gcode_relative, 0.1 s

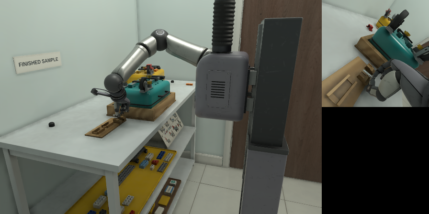R 471 -48 797, 14 0 -99, 2 -100 0, 4, tips 15 26 90, 15 47 92, 6 38 52, -8 36 47. Base. Camera -31 799 1153, 33 -89 -31, -94 -34 -1

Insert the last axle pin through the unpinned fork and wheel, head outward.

G91 G1 X0.1 Y0.2 Z7.7 A0.0 B0.0 C0.0 S0.0
